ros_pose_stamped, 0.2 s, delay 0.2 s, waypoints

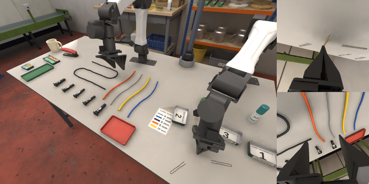R 339 -320 121, 35 14 -93, 29 93 25, 75. L 589 126 26, 63 3 -78, -6 100 -1, 0. Camera 817 27 494, -64 -32 -70, -40 91 -6
right_pose: {position: {x: 0.3393, y: -0.3204, z: 0.1205}, orientation: {x: 0.165, y: 0.967, z: 0.099, w: 0.165}}
right_gripper: {position: 0.0750}
left_pose: {position: {x: 0.5887, y: 0.1259, z: 0.0256}, orientation: {x: -0.031, y: 0.943, z: 0.003, w: 0.332}}
left_gripper: {position: 0.0000}

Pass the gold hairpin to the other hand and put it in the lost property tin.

right_pose: {position: {x: 0.3392, y: -0.3204, z: 0.1204}, orientation: {x: 0.165, y: 0.967, z: 0.099, w: 0.165}}
left_pose: {position: {x: 0.5856, y: 0.1271, z: 0.0285}, orientation: {x: -0.033, y: 0.943, z: 0.005, w: 0.332}}
